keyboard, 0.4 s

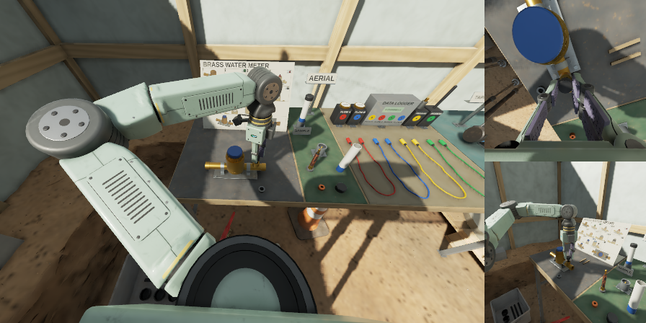R 51 423 391, 0 100 0, 42 0 91, 23. Camera 521, 0 76 65, 100 0 0

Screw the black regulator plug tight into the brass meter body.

> f4 x6
